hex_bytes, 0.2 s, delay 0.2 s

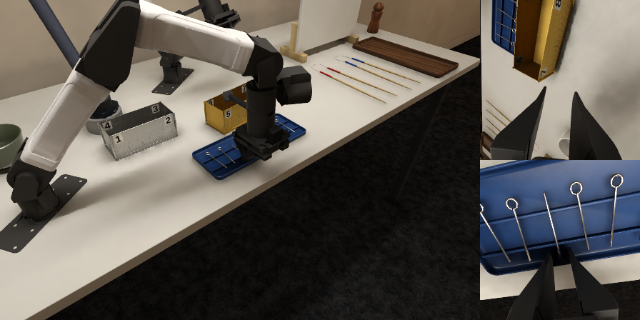R 17 471 580, 4 100 -1, 76 -2 64, 22. L -67 345 873, 35 89 -29, -66 45 60, 35. Camera 489, 0 64 77, 100 0 0

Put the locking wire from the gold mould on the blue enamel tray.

7EA8167577B17C9803B3B80080080080080080087C
